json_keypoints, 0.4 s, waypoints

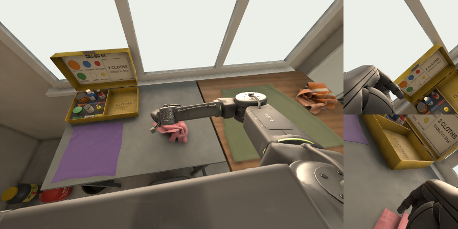R 447 24 41, 0 0 -100, 87 49 0, 21, tips 13 16 104, 13 63 105, 5 36 62, -8 34 56, -18 33 50. L 444 353 566, 0 0 -100, -100 0 0, 21, tips 13 -16 104, 13 -63 105, 5 -36 63, -8 -34 56, -18 -33 50. Base. Head -9 56. Camera 123 -9 595, 55 -8 -83, -15 -99 0
{"right": {"points": [447.0, 23.9, 160.5, 429.2, 14.1, 40.5, 465.0, 34.4, 40.6], "thumb": [12.7, 15.9, 104.2], "index": [12.9, 62.7, 105.1], "middle": [5.4, 36.5, 62.2], "ring": [-8.1, 33.7, 55.6], "little": [-18.1, 32.8, 50.2]}, "left": {"points": [444.5, 353.4, 685.6, 424.0, 353.2, 565.6, 464.7, 353.2, 565.5], "thumb": [13.1, -16.2, 104.3], "index": [13.0, -62.7, 105.2], "middle": [5.3, -36.4, 62.6], "ring": [-8.2, -33.7, 55.6], "little": [-18.0, -32.8, 50.2]}, "base": [0.0, 0.0, 0.000], "head": [-0.149, 0.981]}

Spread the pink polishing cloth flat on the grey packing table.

{"right": {"points": [446.5, 23.5, 132.4, 429.0, 14.1, 12.3, 464.6, 34.3, 12.5], "thumb": [12.0, 16.2, 104.5], "index": [12.9, 62.8, 105.1], "middle": [5.3, 36.5, 62.5], "ring": [-8.1, 33.8, 55.3], "little": [-18.1, 33.0, 49.6]}, "left": {"points": [444.5, 353.2, 685.6, 423.7, 353.1, 565.6, 464.8, 353.1, 565.5], "thumb": [13.0, -16.1, 104.3], "index": [12.9, -62.8, 105.3], "middle": [5.0, -36.4, 62.7], "ring": [-8.2, -33.7, 55.8], "little": [-17.0, -32.8, 50.3]}, "base": [0.0, 0.3, 0.000]}
